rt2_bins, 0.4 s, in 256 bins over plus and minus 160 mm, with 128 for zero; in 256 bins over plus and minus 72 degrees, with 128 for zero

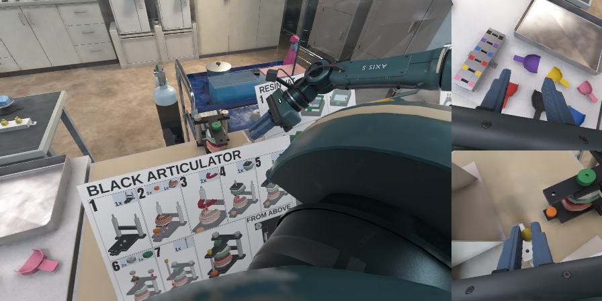R 333 -467 1046, 48 48 -74, 71 -71 0, 14. L 541 388 1140, 68 -19 -71, -26 -97 0, 43. Base. Head -49 43. Camera 83 -62 1419, 48 -55 -69, -75 -66 0

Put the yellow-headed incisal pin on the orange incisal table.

0 158 130 163 128 128 104 254 128 128 128 128 128 128 155 128 128 128 128 128
